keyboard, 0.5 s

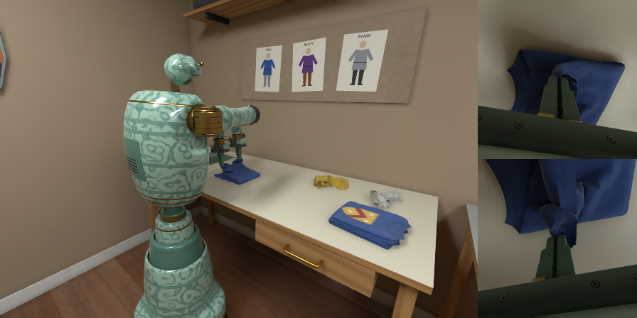R -107 422 1304, 9 99 -9, 78 -13 -62, 2. L 0 421 1429, 10 99 -10, 71 -14 -69, 3. Base. Camera 1320, 0 29 96, 100 1 0

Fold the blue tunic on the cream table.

R> a16 f27 w10 k2 l3 x2 L> a11 f26 w15 k4 l5
